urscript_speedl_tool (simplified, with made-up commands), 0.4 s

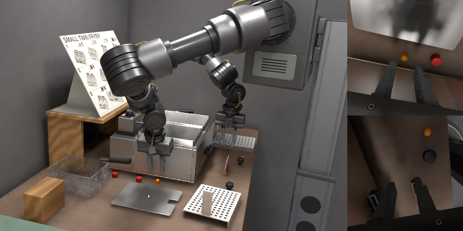R 245 505 1347, 0 100 0, 96 0 -28, 30. L -26 529 1135, 7 96 26, -96 0 27, 30. Base. Camera 1378, 2 29 96, 100 -6 0

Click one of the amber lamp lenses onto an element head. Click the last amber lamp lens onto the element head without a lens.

right: speedl(in_tool([0.128, 0.123, 0.059, 0.00, 0.00, -0.01]), a=5)
right: rq_move(186)
left: speedl(in_tool([0.001, -0.002, 0.028, 0.00, 0.00, 0.00]), a=5)
left: rq_move(186)
set_base([0.000, 0.000, 0.000])
